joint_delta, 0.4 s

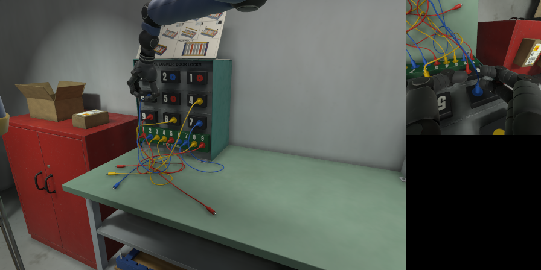R joints 88 24 -92 98 -65 -7 76, 819 89 290, 19 34 -92, 4 93 35, 22, tips 0 -23 159, 15 22 160, -15 22 160. Torso joints 858. Base. Camera -41 -608 464, 86 40 -31, 42 -91 1

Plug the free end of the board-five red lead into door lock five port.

R481570491612464473702499t500500500i500500500m500500500 T496 B500500500
